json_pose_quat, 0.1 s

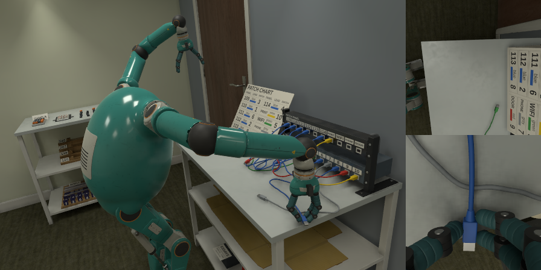R 273 -693 818, 0 -2 -100, 88 -47 1, 11, tips 0 -18 146, 12 10 147, -12 9 147. L 456 208 1234, 17 5 -98, 95 -27 15, 126, tips 0 75 145, 12 -74 147, -12 -74 147. Base. Camera -367 -1173 1413, 49 80 -35, 82 -56 -11
{"right": {"position": [0.273, -0.693, 0.818], "rotation": [0.010, 0.857, 0.516, -0.007], "gripper": 0.011, "thumb": [0.000, -0.018, 0.146], "index": [0.012, 0.010, 0.147], "middle": [-0.012, 0.009, 0.147]}, "left": {"position": [0.456, 0.208, 1.234], "rotation": [0.032, 0.794, 0.601, 0.086], "gripper": 0.126, "thumb": [0.000, 0.075, 0.145], "index": [0.012, -0.074, 0.147], "middle": [-0.012, -0.074, 0.147]}, "base": [0.000, 0.000, 0.000]}

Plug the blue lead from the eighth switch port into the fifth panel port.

{"right": {"position": [0.273, -0.694, 0.811], "rotation": [0.013, 0.857, 0.515, -0.006], "gripper": 0.000, "thumb": [0.000, 0.002, 0.137], "index": [0.012, -0.004, 0.140], "middle": [-0.012, -0.005, 0.140]}, "left": {"position": [0.457, 0.206, 1.234]}}
